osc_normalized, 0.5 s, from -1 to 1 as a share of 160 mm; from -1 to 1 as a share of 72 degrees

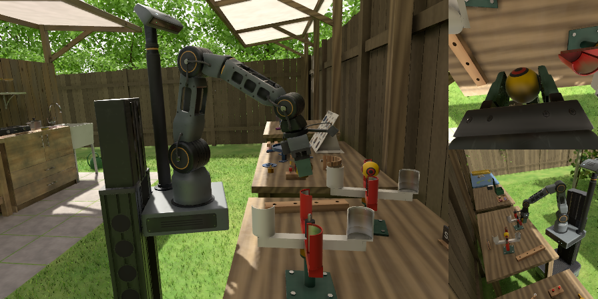R 400 -209 231, 20 -4 -98, -21 -98 0, 50. Base. Camera 124 -1038 468, 6 98 -19, 100 -7 -5

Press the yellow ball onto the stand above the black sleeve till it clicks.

[-0.156, -0.687, 0.146, 0.001, 0.003, -0.048, 0.15, 0.000, 0.000, 0.000]
